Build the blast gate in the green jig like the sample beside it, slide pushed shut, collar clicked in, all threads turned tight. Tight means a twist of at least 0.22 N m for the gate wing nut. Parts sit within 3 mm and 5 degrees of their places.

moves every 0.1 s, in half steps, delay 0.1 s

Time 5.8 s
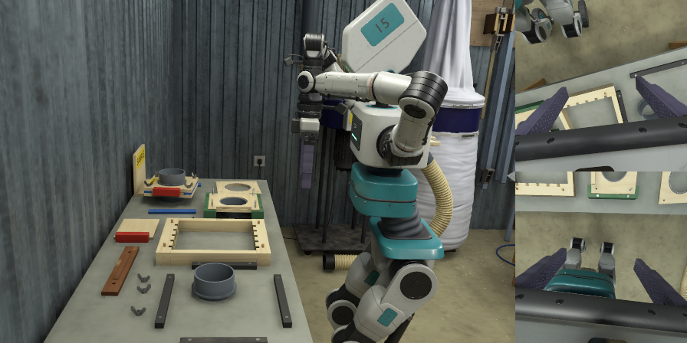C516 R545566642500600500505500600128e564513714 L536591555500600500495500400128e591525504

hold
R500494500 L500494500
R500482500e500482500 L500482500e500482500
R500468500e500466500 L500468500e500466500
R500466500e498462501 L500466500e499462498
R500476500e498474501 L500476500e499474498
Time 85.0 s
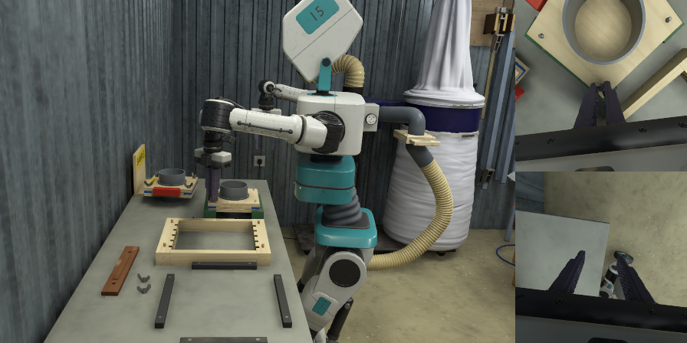C516 R510614747500600500600500506060e580563769 L465635631500600500582500443012e475550558

hold
hold
hold
hold
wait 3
L500484500
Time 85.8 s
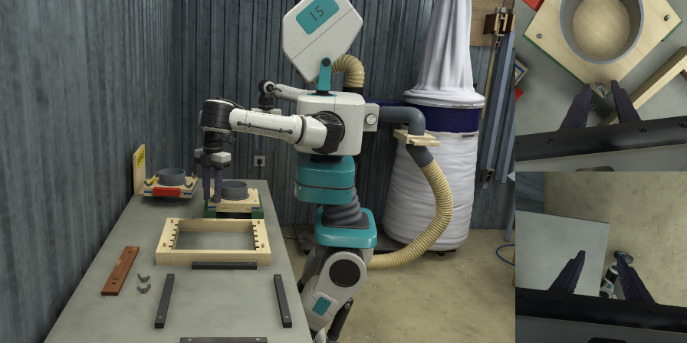C516 R510614746500600500600500506060e580563769 L465635630501600500581499441038e475550558

L500466500
L503448487
L507442474
L510462453
L513488437e521490441
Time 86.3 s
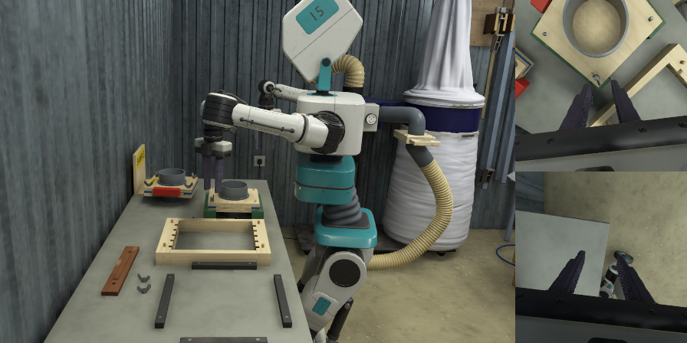C516 R510614747500600500600500506060e580563769 L466624625500600500581500441038e478545551

L513500444e520492446
L509502464
L504502483
hold
hold
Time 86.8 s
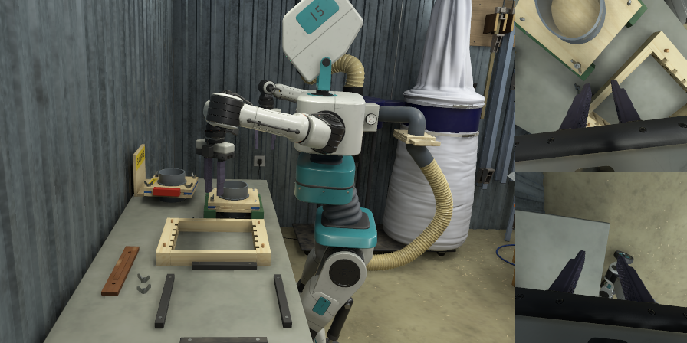C516 R510614746500600500600500506060e580563769 L468624616501600500581499441038e481544543

L500500500
B499500499
B492500489
B481500474
R506500500 B474501464
L504498502 B476501466
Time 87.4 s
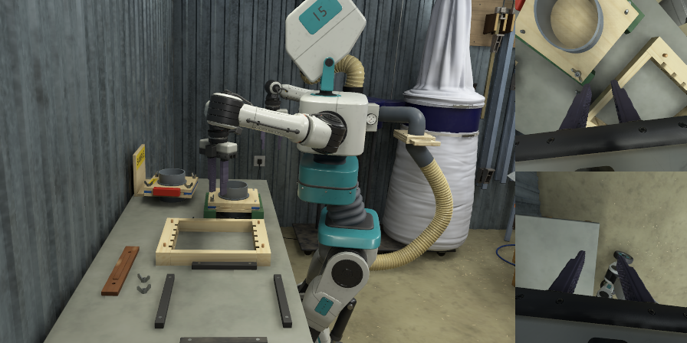C516 R521614749501600500600499501060e588563768 L472624620501600500578499437038e481544546

B486500479
R494500500 L496504498
hold
R497500500
hold
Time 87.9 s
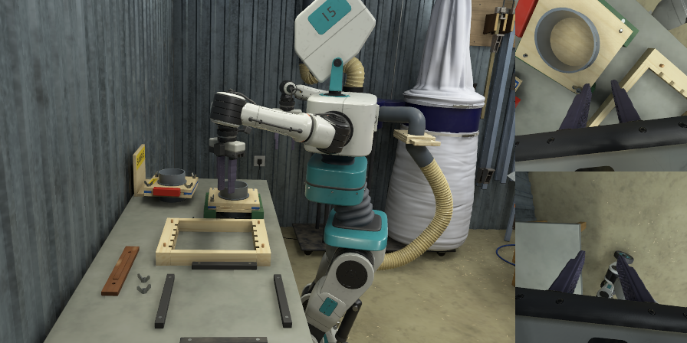C516 R533614750500600500600500496060e604563766 L477624625501600500575499433038e482544551

hold
hold
L497488490500494500500
L492476475500484500500
L481486446500464500500
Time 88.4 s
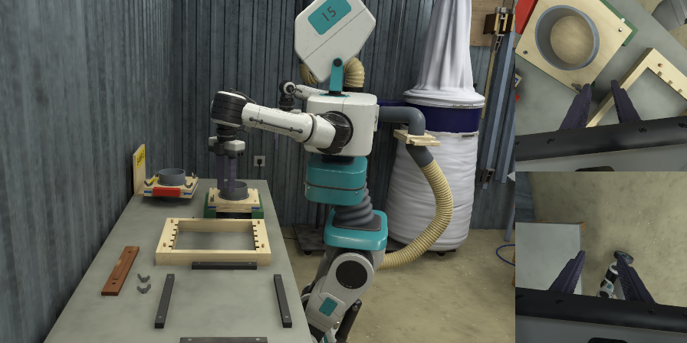C516 R533614750500600500600500496060e604563766 L477622622501600500578499438038e483543548

L469506416500446500500
L462518396500434500500
L460518390498428501500e546516417
L460516390498428501500e549516425
L461516392498428501500e552516431
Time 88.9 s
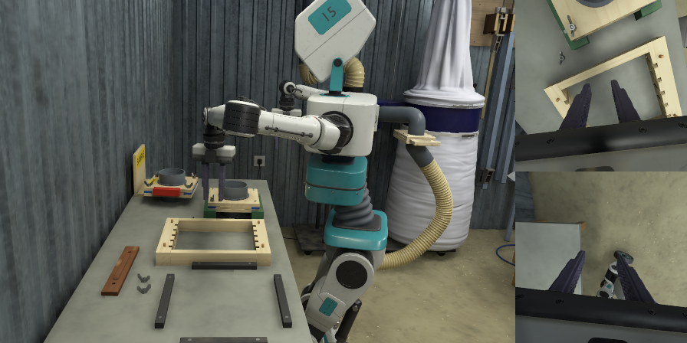C516 R533614750500600499600500496060e604563766 L467625595500600500600500494038e495547526

L462518389500428500500
L460518390500428500500
L460518390497428500500
L460516390497428500500
L462516389498428501500
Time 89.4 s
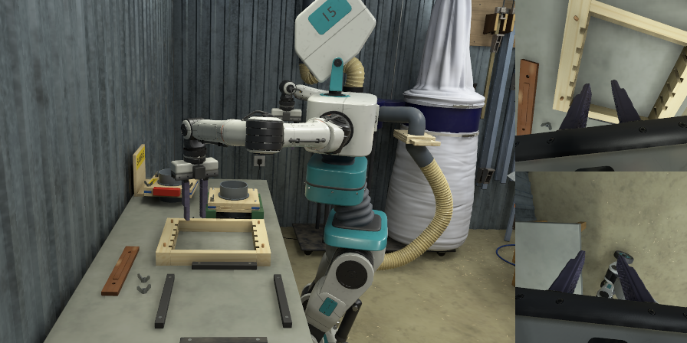C516 R533614750500600500600500496060e604563766 L457629568501600500584499553038e506552514

L462518389498428501500
L460518390498428501500e521508485
L459516391498428501500e515504490
L460516390498428501500e510504494
L460516390498428501500
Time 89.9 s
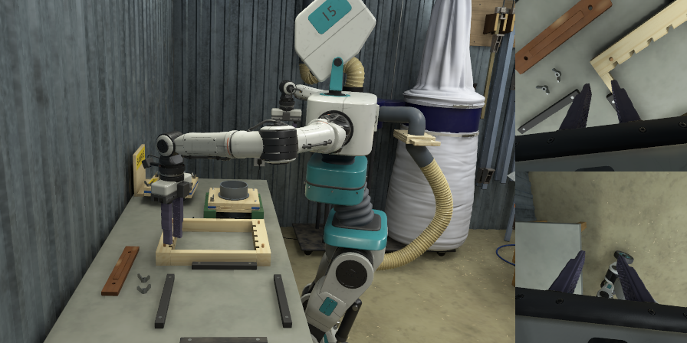C516 R533614750500600500600500496060e604563766 L446634538501600501531499595038e514556508

L459516391498430501500
L461518394498430501500
L464526405498436501500
L470534421498448501500
L481540456497472500500
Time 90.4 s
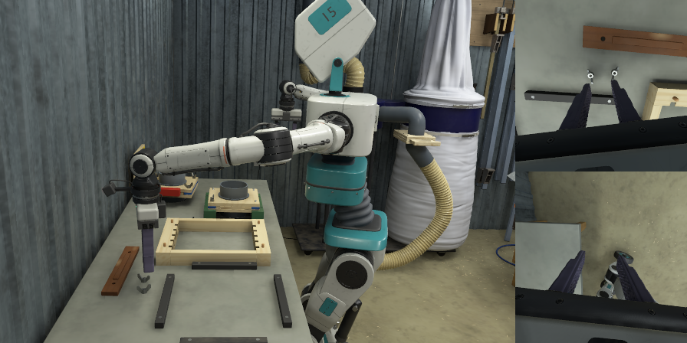C516 R533614750500600500600500496060e604564766 L436641507500600501463499593038e509559511

L491538486498492501500
L497524500498500501500
hold
hold
hold
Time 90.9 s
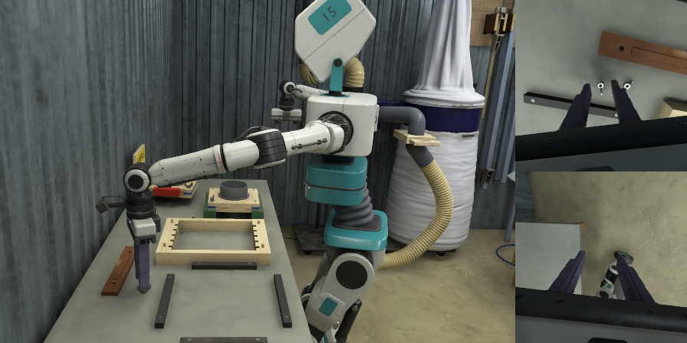C516 R533614750500600500600500496060e604564766 L435646505500600500459500591038e507560512

hold
L503514500
L506526500500498500500
L504530499
L502526499
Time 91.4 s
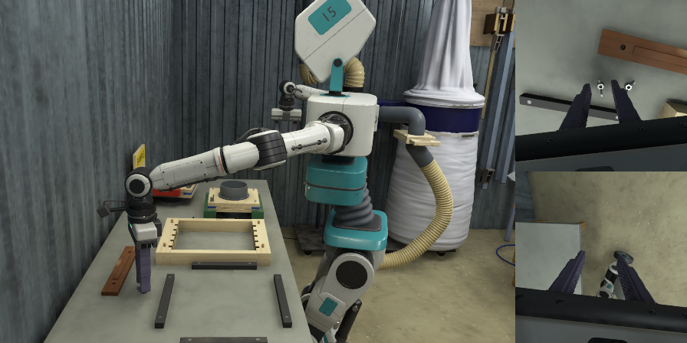C516 R533614750500600500600500496060e604564766 L436650506500600500459500591038e507561512

L500516500
hold
hold
L500500500500500500462
hold
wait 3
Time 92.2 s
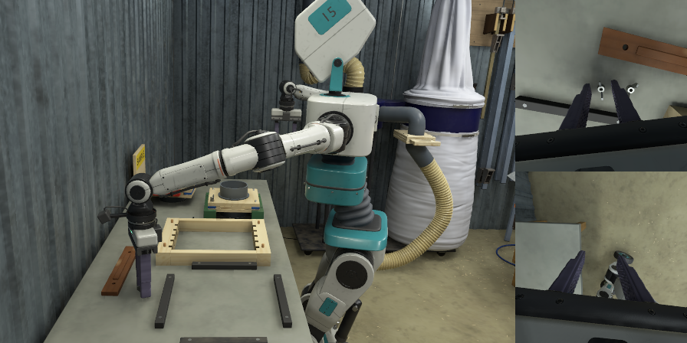C516 R533614750500600500600500496060e604564766 L436653505500600500459500591038e507562513

hold
hold
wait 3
L500476500
L501450504500502500500
L508422516500508500500
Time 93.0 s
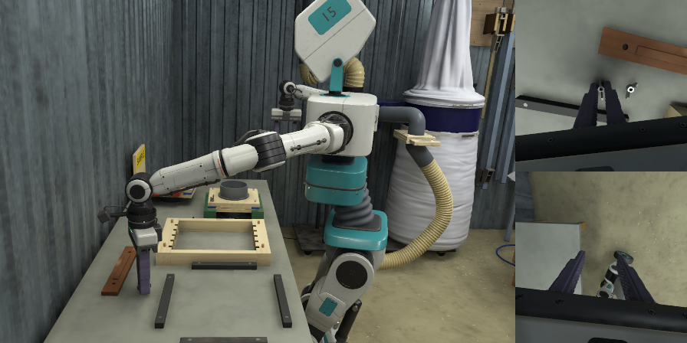C516 R533614750500600500600500496060e604564766 L436651505500600500459500591013e507562512

L518410534500516500500e535472479
L535432567502532499500e540478477
L552466597500548497500
L558488610500554497500
L561494613502556499500
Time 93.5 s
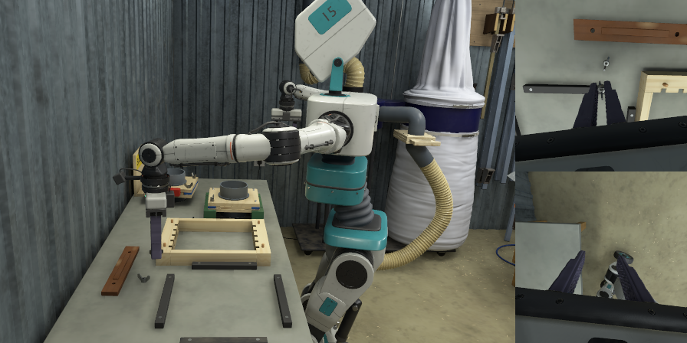C516 R533614750500600500600500496060e604563766 L444633522499600499487501599013e518557505

L561496616502556499500
L561496616502556499500
L561498616503556497500
L561498613502556496500
L559496615500556497500e464478522
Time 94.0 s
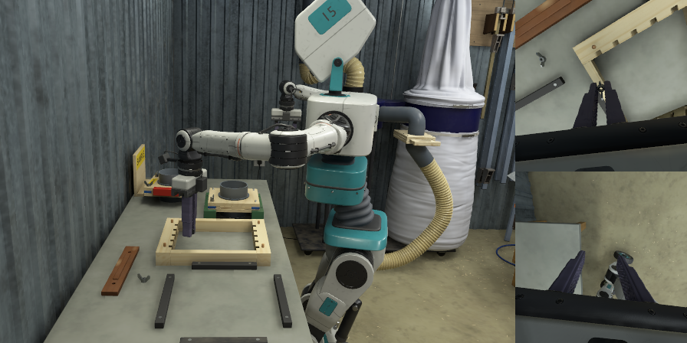C516 R533614750500600500600500496060e604563766 L461631553499600499538501592013e517557506

L561496616502556499500
L561496616503556497500
L562498615503556497500
L559496615502556499500
L559496615502556499500e428468576
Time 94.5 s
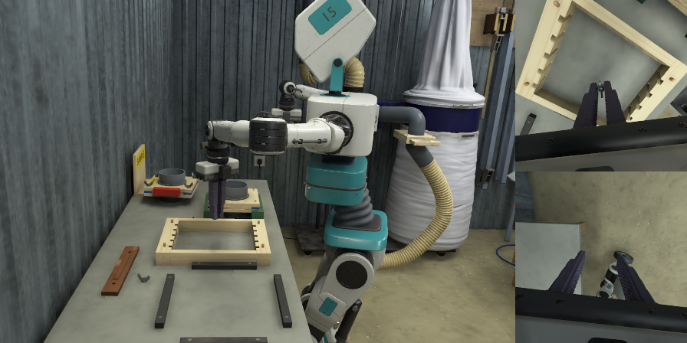C516 R533614750500600500600500496060e604563766 L475630581499600499576501565013e506552514

L559496615502554499500
L561496616502554499500
L561496616502556499500
L559494615503556497500e447482620
L558496610502552496500e458484621
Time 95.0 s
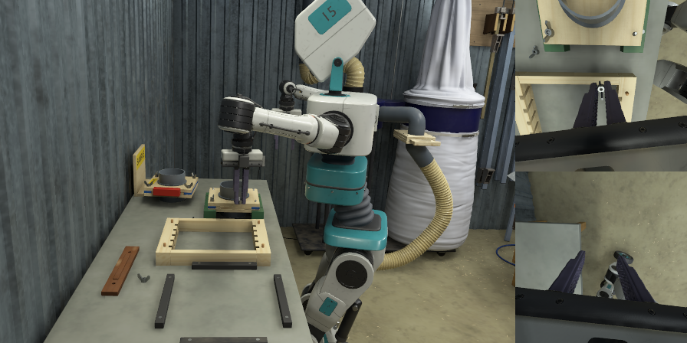C516 R533614750500600500600500496060e604563766 L493629615499600499599501512013e484543546

L552498600502548499500e470490614
L537512569502532499500
L517524536502516499500
L506518513
L500506503
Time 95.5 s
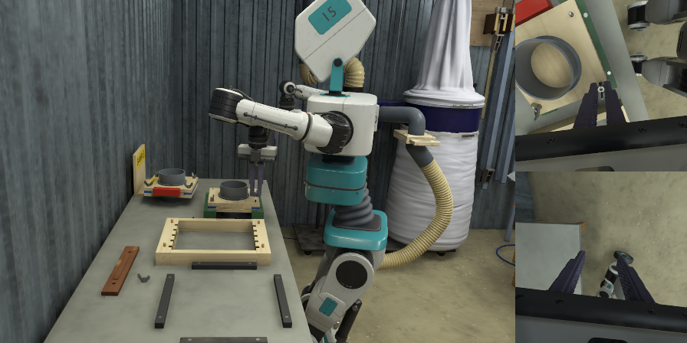C516 R533614750500600500600500496060e604563766 L503631634500600499598500481013e479544566

hold
hold
L500506500
L502510499
L502508499
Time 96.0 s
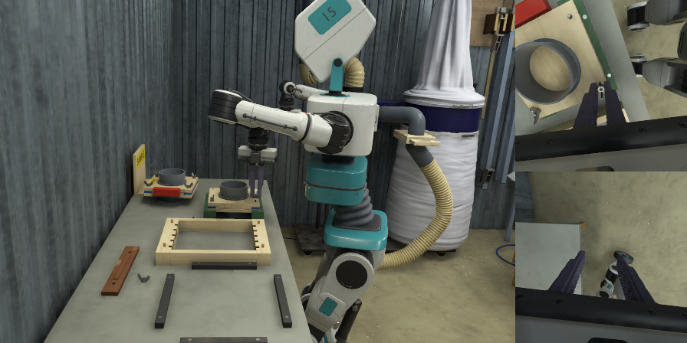C516 R533614750500600500600500496060e604563766 L503632634500600500598500481013e479545566

hold
hold
hold
L500506500
L500512500501508502500
L498510501501544502500
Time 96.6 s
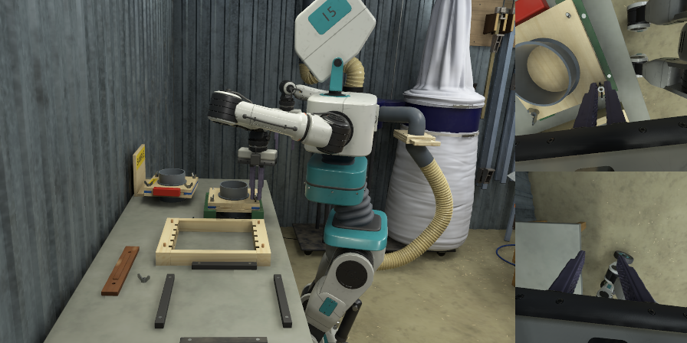C516 R533614750500600500600500496060e604563766 L503634634500600500598500481013e479546566

L500504500500584500500
L500504500499602498500
L500504500499598498500e499504498
L500504500500562500500
hold
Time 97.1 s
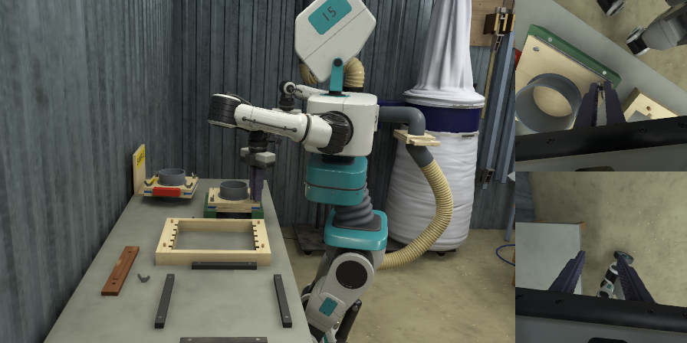C516 R533614750500600500600500496060e604563766 L503634634500600500564500423013e479547565

hold
hold
L500504500500502500521
hold
hold
hold
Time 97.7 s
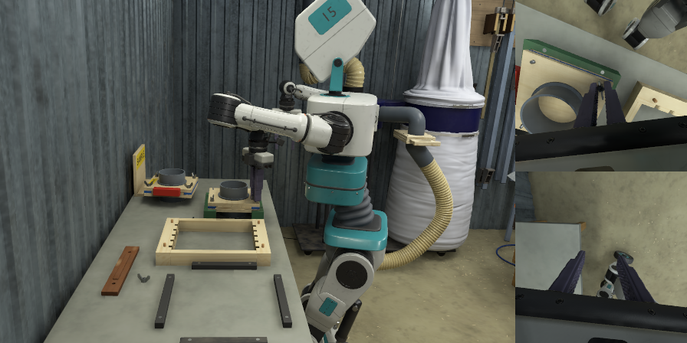C516 R533614750500600500600500496060e604564766 L503634634499600500556500417021e479547565

hold
hold
L508496501
L522490505502498499500
L534488503502496499500
L540494495500490500500
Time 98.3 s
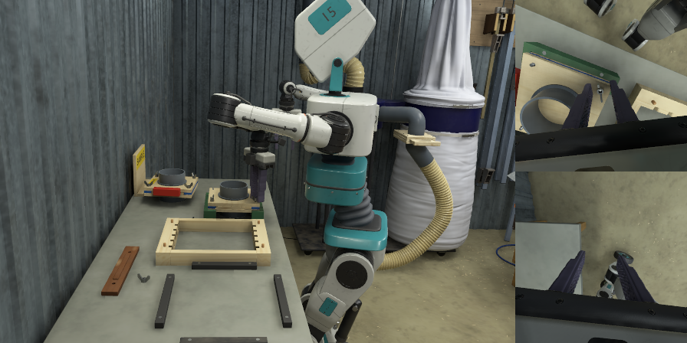C516 R533614750500600500600500496060e604563766 L506633634500600501556501417034e479546567

L534498482500486500500
L520500468499484498500
L501500457499484498500
L476502455500484500500
L460502468500484500500e510500450
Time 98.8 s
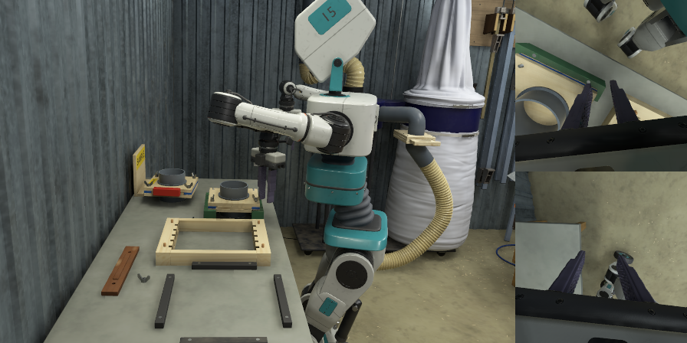C516 R533614750500600500600500496060e604563766 L511633628500600500566500425034e479546563

L454500489499484498500e507496471
L463500515500486500500
L476500533498486501500
L494500546498484501500
L519500554501484502500
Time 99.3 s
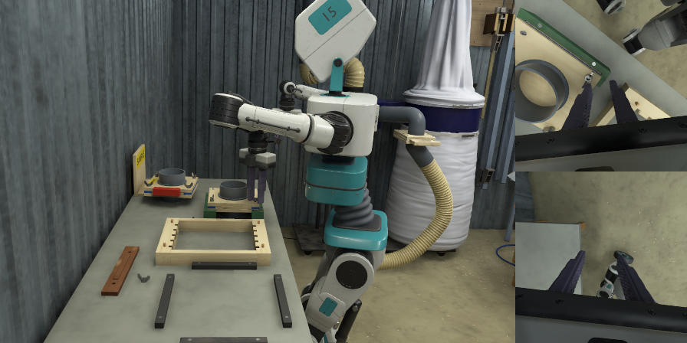C516 R533614750500600500600500496060e604563766 L503633627501600500576499434033e480546558

L537500544503484500500
L547500526503486500500
L543500498500486500500
L532498476500486500500
L516500460502484499500
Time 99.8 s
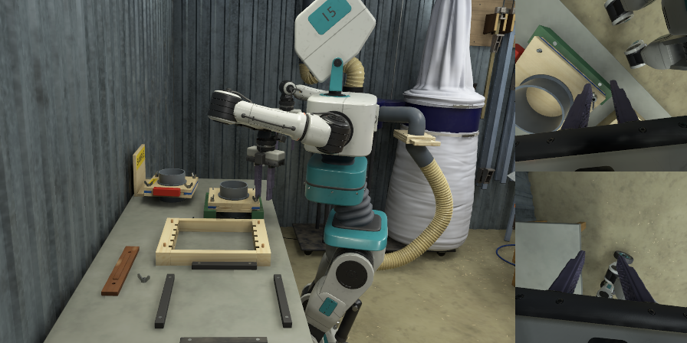C516 R533614750500600500600500496060e604563766 L511633635500600500585500448034e479545570

L493500448500484497500
L473500455499484498500e509496443
L461500472497484500500
L462500501498486501500
L467500525500486500500
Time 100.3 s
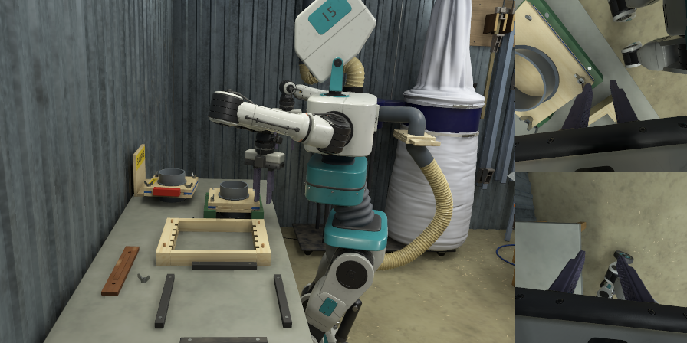C516 R533614750500600500600500496060e604564766 L507633626501600500592500461033e480545558

L479500544500484500500
L498500557501484502500
L519500554501484502500
L538500539500486500500
L542500512500486500500
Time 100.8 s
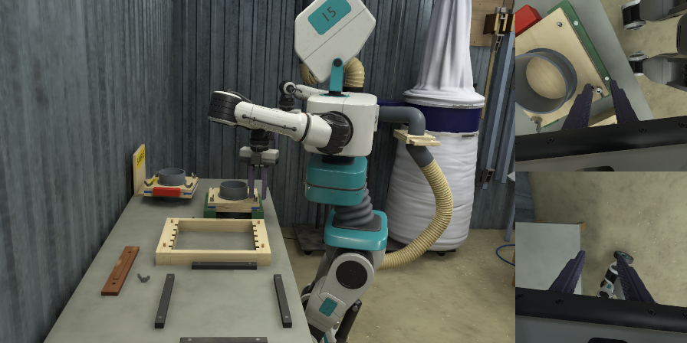C516 R533614750500600500600500496060e604563766 L506633637500600500597500475034e479545571

L539500488501486502500
L528500468502484499500
L511500451500484497500e504492455
L490500448499484498500
L472500461500484500500
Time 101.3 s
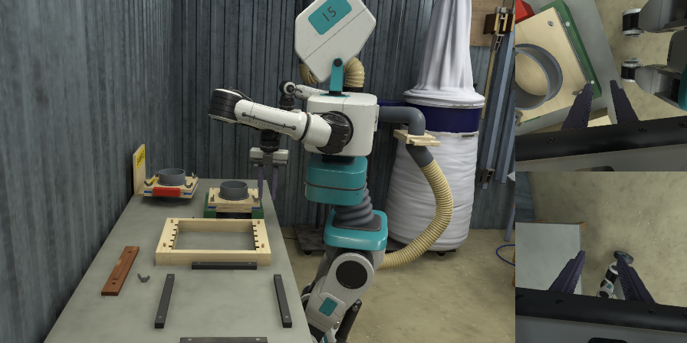C516 R533614750500600500600500496060e604563766 L513633633500600501599500487034e479544568

L463500487500484500500
L459500511498486501500
L467500533498484501500
L480500554498484501500
L500500560500486500500
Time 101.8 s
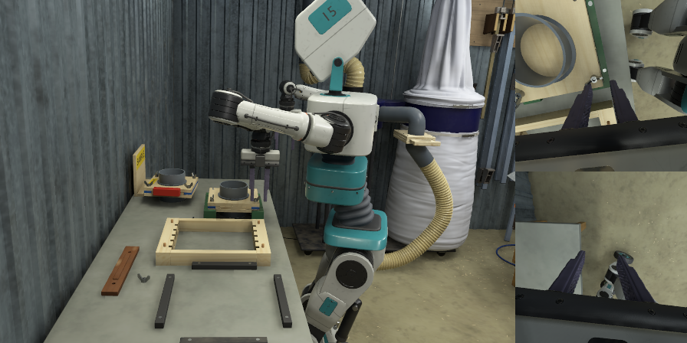C516 R533614750500600500600500496060e604563766 L505633630501600500600499502034e480544563

L520500551501486502500
L535500526501484502500
L541498502503484500500
L539500478502486499500e503488495
L527500457500486500500
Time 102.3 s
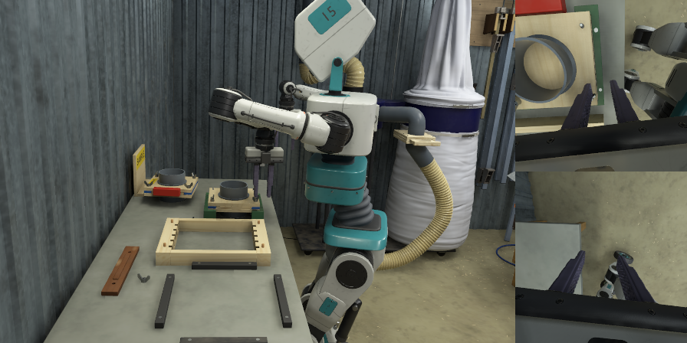C516 R533614750500600500600500496060e604563766 L511633639500600501598500518034e479543574

L507500450499484498500
L487500453499484498500
L468500474500484500500
L459500495500486500500
L459500519499484498500
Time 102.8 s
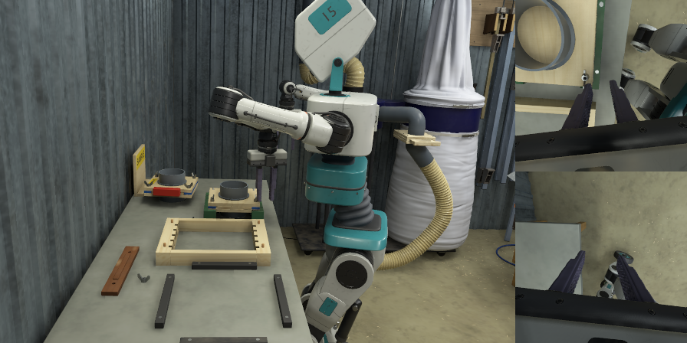C516 R533614750500600500600500496060e604563766 L510633630500600501595500530033e480542564

L463500544500484500500
L481500555500486503500
L502500556500486503500
L524500538500484500500
L537500516503484500500
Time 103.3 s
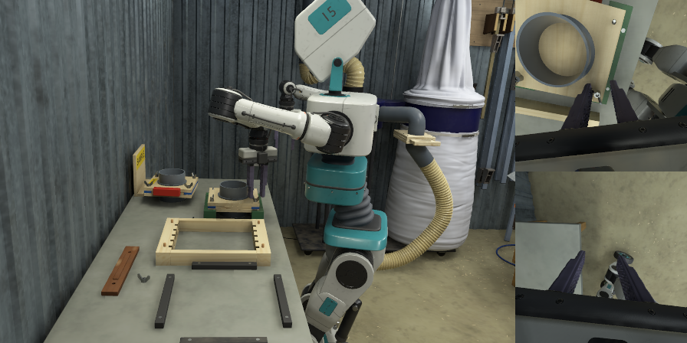C516 R533614750500600500600500496060e604563766 L504633641500600499589500545035e479544575

L543500492503486500500
L541500468502486499500e504486486
L525500455499484498500e501488467
L504500452499484498500e502496456
L480500464500486500500e503496453
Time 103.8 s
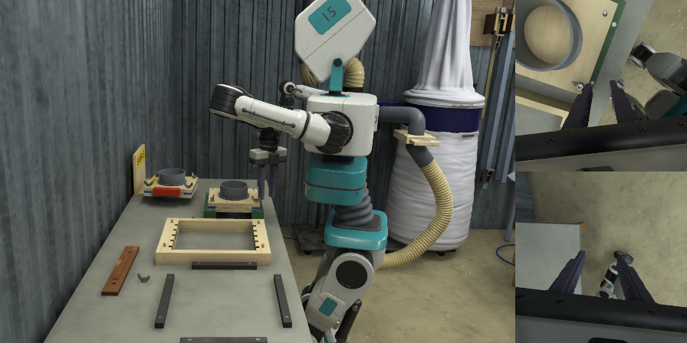C516 R533614750500600500600500496060e604564766 L513633635500600501582500558034e480541570

L463500481500486500500e503502466
L453500503497484500500e500504487
L451500528497484500500
L462500542498488501500
L483500543501494502500
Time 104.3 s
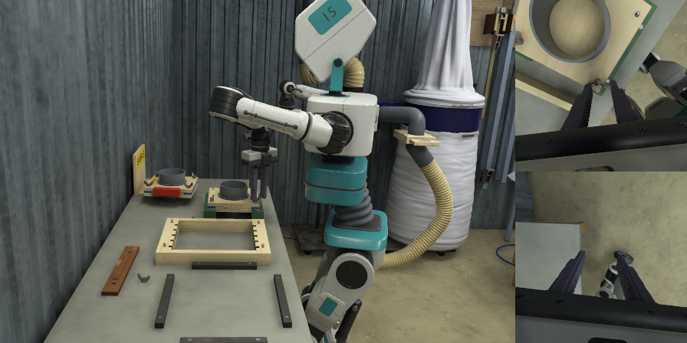C516 R533614750500600500600500496060e604564766 L504633634501600500573499568034e480542567

L503506513
L509512474
L508514460
L504508476
hold
